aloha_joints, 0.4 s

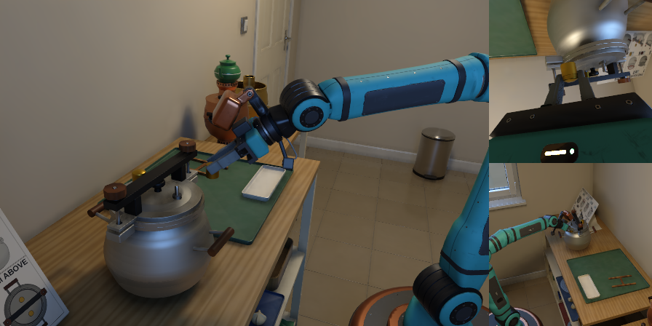R joints -26 -11 110 -14 29 18, 662 265 243, 77 24 -59, -30 95 0, 27. Camera 414 994 601, 22 -88 -42, -97 -26 4
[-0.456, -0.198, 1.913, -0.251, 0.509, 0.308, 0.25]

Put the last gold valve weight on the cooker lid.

[-0.535, -0.088, 1.749, -0.202, 0.547, 0.248, 0.00]
